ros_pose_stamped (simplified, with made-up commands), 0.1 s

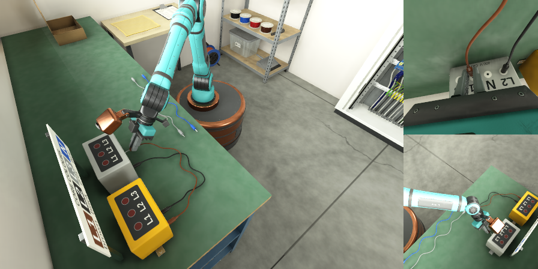R 559 697 55, 56 20 -80, -34 94 0, 11. Camera 432 1234 695, -18 -62 -77, -96 29 -1
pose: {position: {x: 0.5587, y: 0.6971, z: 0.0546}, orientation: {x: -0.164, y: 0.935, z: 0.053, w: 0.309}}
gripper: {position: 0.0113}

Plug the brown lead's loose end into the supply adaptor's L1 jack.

pose: {position: {x: 0.5647, y: 0.6990, z: 0.0548}, orientation: {x: -0.164, y: 0.935, z: 0.053, w: 0.309}}
gripper: {position: 0.0003}
